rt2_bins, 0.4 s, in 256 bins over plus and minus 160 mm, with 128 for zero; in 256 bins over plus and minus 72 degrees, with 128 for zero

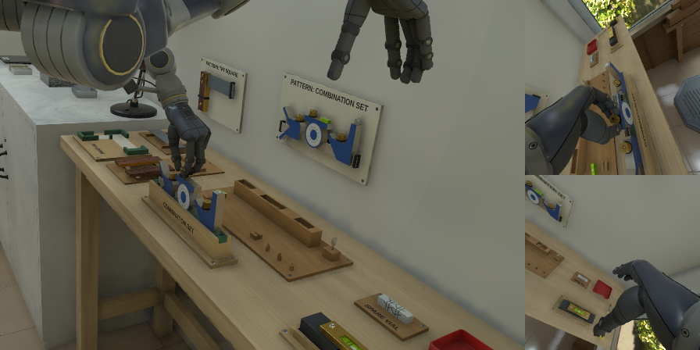R 410 -320 442, 0 0 -100, 100 0 0, 96, tips 15 -12 123, 21 106 124, 4 106 125, -13 107 122, -28 104 102. L 412 177 128, 0 0 -100, -26 97 0, 15, tips 14 -32 124, 24 -62 125, 6 -62 124, -10 -43 56, -22 -42 51. Base. Camera -96 -798 534, 56 75 -34, 82 -56 12

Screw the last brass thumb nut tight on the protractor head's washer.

0 128 128 128 128 128 128 0 128 128 128 128 128 128 128 128 128 128 128 128 128 128 128 127 128 128 128 128 180 218 128 128 128 128 128 128 128 129 128 128 128 128 128 128 128 128 128 128
